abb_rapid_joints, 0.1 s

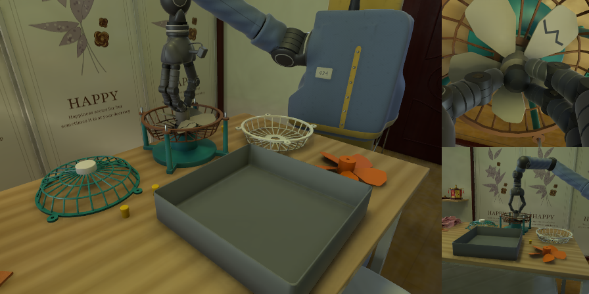R joints 134 42 -122 108 -81 29 146, 715 -296 164, 0 0 -100, 100 4 -1, 22, tips 0 -24 177, 15 20 179, -15 21 179. Torso joints 459. Base. Camera 1295 236 384, -75 -51 -43, -56 83 -1
MoveAbsJ [134.1,42.3,-122.0,107.6,-81.3,29.5,145.8], vmax, fine, tool0;
g_MoveTo 22.0;
Set_thumb [0.0,-24.2,177.2];
Set_index [15.2,19.6,178.7];
Set_middle [-15.2,20.9,179.3];
Set_torso [459.2];
Set_base [0.0,0.0,0.0];

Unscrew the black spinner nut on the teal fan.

MoveAbsJ [133.7,42.5,-121.4,107.5,-81.7,29.4,150.7], vmax, fine, tool0;
g_MoveTo 7.2;
Set_thumb [0.0,-17.2,175.2];
Set_index [15.2,17.6,177.7];
Set_middle [-15.2,14.9,177.3];
